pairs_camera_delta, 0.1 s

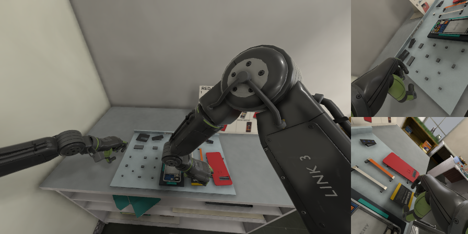R 96 262 512, 1 79 61, 100 -2 1, 36, tips 15 12 112, 15 82 112, 6 44 75, -10 40 66, -21 39 60. L -270 185 560, 0 79 62, -50 53 -68, 18, tips 17 -24 106, 17 -70 107, 6 -43 74, -10 -40 66, -21 -39 59. Base. Camera 559, 0 -79 -61

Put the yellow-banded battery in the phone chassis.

R: position x=+1 y=+1 z=+0 thumb thumb_x=+0 thumb_y=+0 thumb_z=+0 index index_x=+0 index_y=+0 index_z=+0 middle middle_x=+0 middle_y=+0 middle_z=+0 little little_x=+0 little_y=+0 little_z=+0 | L: position x=+1 y=+1 z=-1 grip=+1 thumb thumb_x=+0 thumb_y=+0 thumb_z=+0 index index_x=+0 index_y=-1 index_z=+0 middle middle_x=+0 middle_y=+0 middle_z=-1 ring ring_x=+0 ring_y=+0 ring_z=-1 little little_x=-1 little_y=+0 little_z=+0 | base forward=+0 left=+0 turn_left=+0.0
